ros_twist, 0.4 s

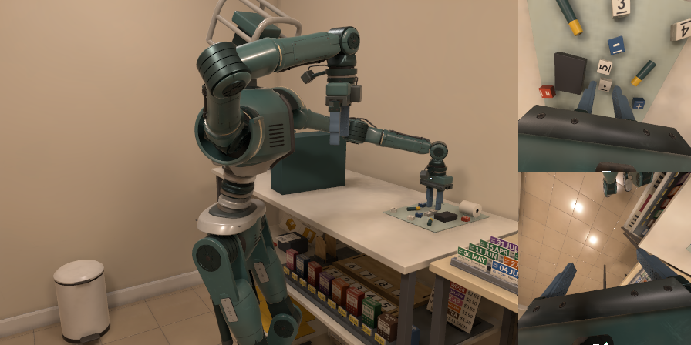R 343 -237 397, 0 0 -100, 0 100 0, 110. L 582 424 38, 0 -1 -100, -73 69 0, 30. Base. Camera 519 -1235 562, -34 91 -24, 94 35 -2

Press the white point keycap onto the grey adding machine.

right_twist: {linear: {x: 0.000, y: 0.000, z: 0.000}, angular: {x: 0.00, y: 0.00, z: 0.00}}
right_gripper: {position: 0.110}
left_twist: {linear: {x: 0.002, y: 0.000, z: -0.030}, angular: {x: 0.00, y: 0.00, z: 0.00}}
left_gripper: {position: 0.030}
cmd_vel: {linear: {x: 0.000, y: 0.000}, angular: {z: 0.000}}
